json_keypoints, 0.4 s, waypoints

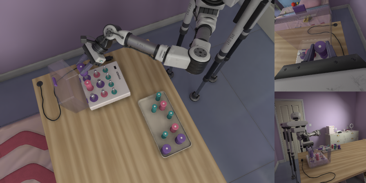R 890 -192 152, 79 -17 -58, -21 -98 0, 36. Base. Camera 1021 330 959, -27 -29 -92, -73 68 0
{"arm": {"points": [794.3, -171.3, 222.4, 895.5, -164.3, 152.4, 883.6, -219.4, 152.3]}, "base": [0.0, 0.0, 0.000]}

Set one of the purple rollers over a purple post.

{"arm": {"points": [795.8, -172.6, 177.0, 893.2, -182.0, 106.7, 889.1, -202.0, 106.6]}, "base": [0.0, -0.3, -0.001]}
